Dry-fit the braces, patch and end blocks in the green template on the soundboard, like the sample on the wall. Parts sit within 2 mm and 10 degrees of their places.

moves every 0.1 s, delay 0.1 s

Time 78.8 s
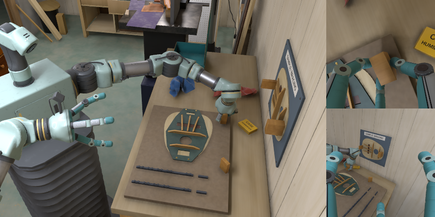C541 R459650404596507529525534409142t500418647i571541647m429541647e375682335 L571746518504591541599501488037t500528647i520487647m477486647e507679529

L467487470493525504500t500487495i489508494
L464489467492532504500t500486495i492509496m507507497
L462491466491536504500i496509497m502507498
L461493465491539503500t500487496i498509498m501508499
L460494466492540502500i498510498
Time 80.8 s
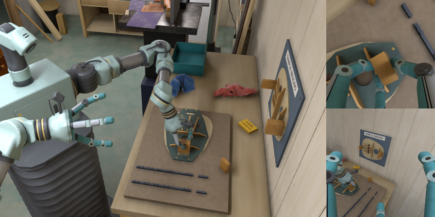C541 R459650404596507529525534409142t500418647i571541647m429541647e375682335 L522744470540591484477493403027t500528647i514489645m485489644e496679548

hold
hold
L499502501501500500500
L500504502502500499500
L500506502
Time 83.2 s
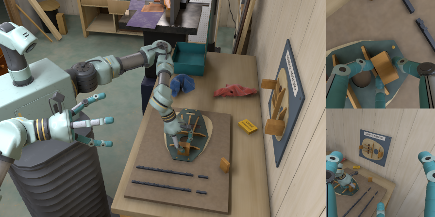C541 R459650404596507529525534409142t500418647i571541647m429541647e375682335 L521745471540591486477495403046t500536647i524485646m476485645e496678548

L508462495498508499500i507498501m494497501
L526464489497516497500i504499500
L543470482495526494500t500499500m498499500
L553477479493532491500
L556484478492536488500m499500500
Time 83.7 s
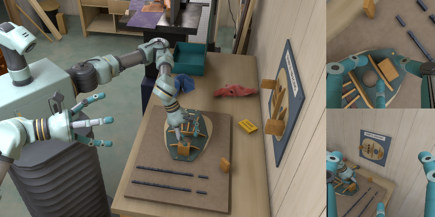C541 R459650404596507529525534409142t500418647i571541647m429541647e375682335 L529733467539589475459493409056t500537647i531482646m470482646e495676551

L556489478492536486500
L554493479492534484500
L550496480492530483500
L545499482493524485500
L538503484495517488500
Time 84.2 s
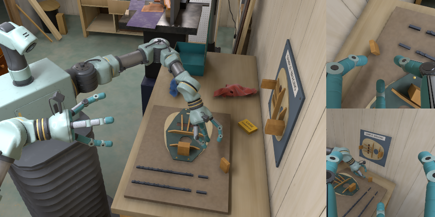C541 R459650404596507529525534409142t500418647i571541647m429541647e375682335 L553730456536576446420496441056t500536647i531482646m469482646e496677549

L526508487497510492500
Re500502499 L514511491e509501486
Re502504501 L505509495
hold
hold
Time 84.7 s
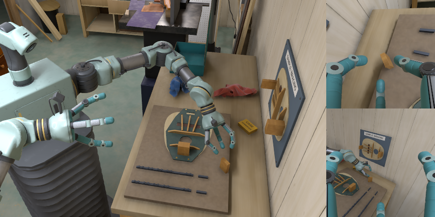C541 R459650404596507529525534409142t500418647i571541647m429541647e375682335 L560734452536572441415500448056t500536647i531482646m469482646e499678545

hold
hold
L501510495t500495500i497502500m503502500
L504522490500501501500i496503500m504502500
L505531488t500495500m504502500
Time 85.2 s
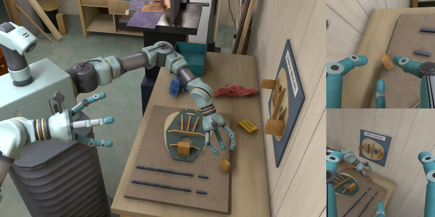C541 R459650404596507529525534409142t500418647i571541647m429541647e375683335 L561736451536572441414500448051t500533647i529483646m471483646e500679543

L505532488t500495500i496502500m504502500
L504529490t500495500i496502500m504502500
L503524491t500495500i496502500m504502500
L502516494t500495500i496502500m504502500
Lt500495500i496502500m504503500
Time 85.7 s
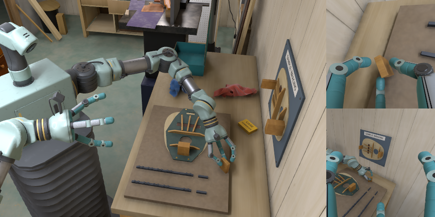C541 R459650404596507529525534409142t500418647i571541647m429541647e375683335 L563748447535572441414500449037t500525647i524486646m476486646e503682537

Lt500495500i496502500
Lt500495500i496502500m504503500
Lt500495500i496502500m504502500
Lt500495500i496503500m504502500
Lt500495500i496503500m504502500
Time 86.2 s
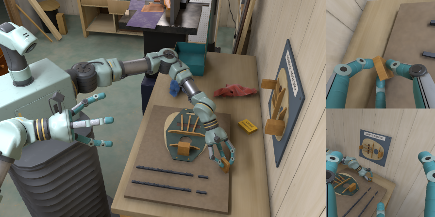C541 R459650404596507529525534409142t500418647i571541647m429541647e375683335 L563749447535572441414500449023t500518647i518489647m482489646e503683536

Lt500499500i496503500m504502500
Li501500500m504503500
L498497500m504503500
L498493500m504504500
L498487502t500497499i498502499m501502499
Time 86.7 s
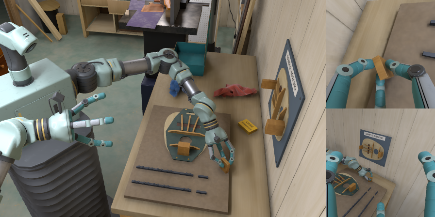C541 R459650404596507529525534409142t500418647i571541647m429541647e375683335 L563749447535572441414500449021t500518647i518489647m486491647e503682536

L495484511500498500500t500493497i493505497m505504497
L490484524500496500500t500489495i488507494m509506494
L485486539500493501500t500488494i488508494m511507493
L481487550501490502500i492507496
L478489558501486503500t500489495i494506496
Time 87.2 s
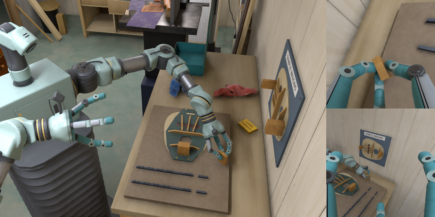C541 R459650404596507529525534409142t500418647i571541647m429541647e375683335 L559743459539573444419499442011t500517646i509492644m493491643e498680546

L476490563501483503500i495506497m505507497
L475493566501481502500m504507497
Re500503500 L474494567501480502500e458495543
L474495567501480501500e456496540
L474496567500480501500e454497538
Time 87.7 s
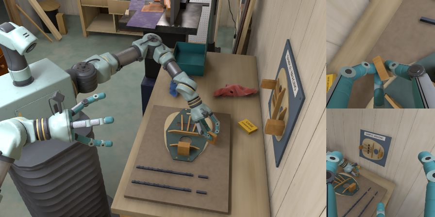C541 R459650404596507529525534409142t500418647i571541647m429541647e375683335 L550741486550575457437498423010t500517647i508491643m493491644e482677564

L474497567499480501500e452497536
L475498568499479500500e450499534
L475499568498480499500e448499530
L475500567498480498500e447502528
L475501565498482498500e447502524
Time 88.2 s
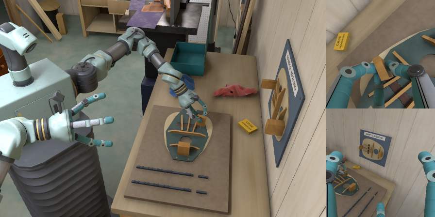C541 R459650404596507529525534409142t500418647i571541647m429541647e375683335 L543741511560574469458496409010t500517647i508491643m493491644e461676579

L477502561498484498500e449503520
L480502553498488498500e456502515
L483504544499491499500e463503510
L488505531499494499500e476503506
L492507520e486505503
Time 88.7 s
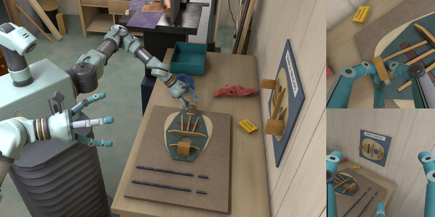C541 R459650404596507529525534409142t500418647i571541647m429541647e375683335 L536743532566572478474495404010t500517647i508491643m493491644e443677585

Le493503502
L497503504
hold
hold
hold
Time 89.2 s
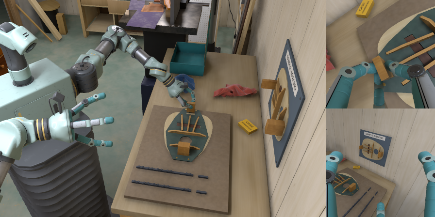C541 R459650404596507529525534409142t500418647i571541647m429541647e375683335 L535745535566572479475495403010t500517647i508491643m493491644e441678585

L499501500499501500500
L500504500
L500505500499501500500
L499505500
L499503500
L499502500
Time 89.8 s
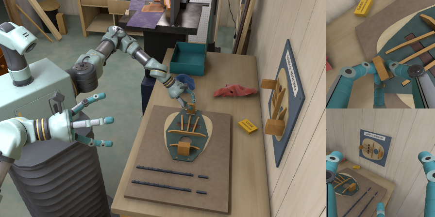C541 R459650404596507529525534409142t500418647i571541647m429541647e375683335 L535747535566572478474493404010t500517647i508491643m493491644e442679585

L499502500
L498503500
hold
L498501500
L499500500
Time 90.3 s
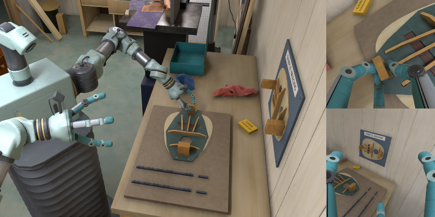C541 R459650404596507529525534409142t500418647i571541647m429541647e375683335 L535748535566572478474493404010t500517647i508491643m493491644e442680585

hold
hold
hold
Lt500492497i497505498m503505498
L499499500t500497499i499502499m501502499
Lt500501500i501500500m499500500
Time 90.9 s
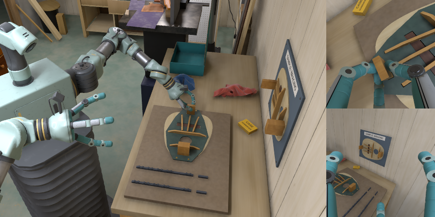C541 R459650404596507529525534409142t500418647i571541647m429541647e375683335 L535749535566572478474493404010t500517647i508491644m493491644e442680585

L498498500t500502500i502499500m498499500
L496493501t500503499i503498500m497498500
L492488502t500504499i504498500m496498500
L488479504t500511500i513494502m486494502
L484472504t500518500i521491502m478491502
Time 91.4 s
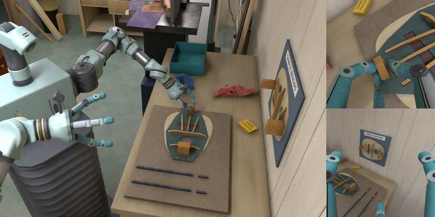C541 R459650404596507529525534409142t500418647i571541647m429541647e375683335 L534747535566572478474493404019t500522646i511489644m490489644e440678586

L484461500499501500500t500520500i523490502m475490502
L486452495497502501500i517492501m482492501
L488444487494503504500e491457498
L487440481491504506500i505498501e492456496
L485439476488506508500m498499500e492461495
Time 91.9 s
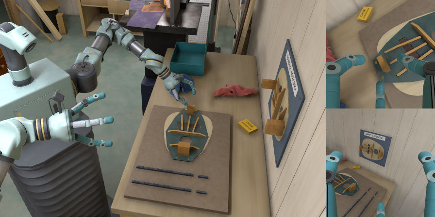C541 R459650404596507529525534409142t500418647i571541647m429541647e375683335 L529730534564572474473489404068t500543647i536479646m464479646e435664586

L483441473486507509500e491471496
L482447472484507510500e493486498
L481454472484507510500
L483463474485507509500
L484471476487506507500
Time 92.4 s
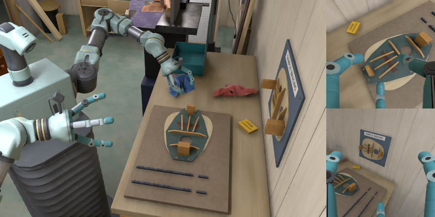C541 R459650404596507529525534409142t500418647i571541647m429541647e375683335 L522709523551573455468468411071t500543646i538478647m463478646e431657585

L487480481490505505500
L490487484493503504500
L493493490
hold
hold
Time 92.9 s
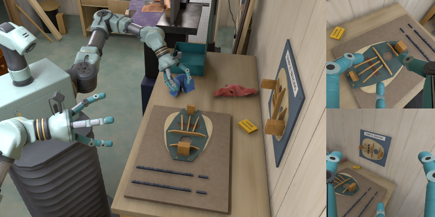C541 R459650404596507529525534409142t500418647i571541647m429541647e375683335 L518703515543571445466456417071t500543646i538478647m463478646e432659585

L498498500
hold
hold
hold
hold
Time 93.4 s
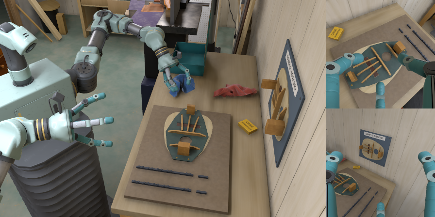C541 R459650404596507529525534409142t500418647i571541647m429541647e375683335 L517703515543571444466456417071t500543646i538478647m463478646e432659585

hold
hold
hold
hold
hold
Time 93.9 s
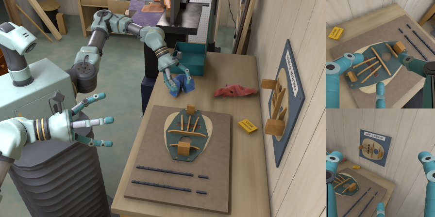C541 R459650404596507529525534409142t500418647i571541647m429541647e375683335 L518703515543571444466456417071t500543646i538478647m463478646e432659585

done
